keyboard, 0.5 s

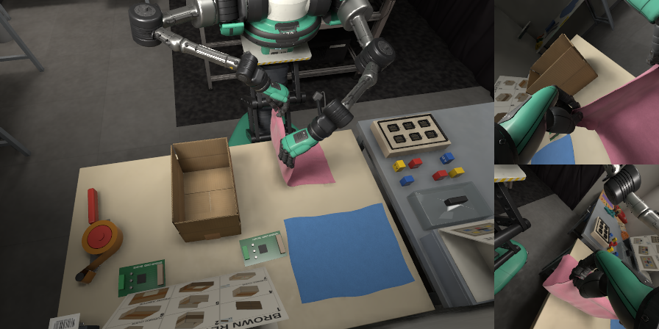R 104 748 676, 1 100 -8, 99 0 17, 0, tips 14 51 120, 23 53 125, 4 56 126, -12 50 122, -28 52 110. L 141 755 477, 2 100 -5, 99 -1 17, 0, tips 19 -49 121, 22 -60 127, 4 -48 121, -12 -49 121, -27 -52 109. Base. Camera 1711, 0 86 51, 100 0 0

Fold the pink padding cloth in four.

R> d23 f23 w3 j3 L> d22 f24 w4 j3
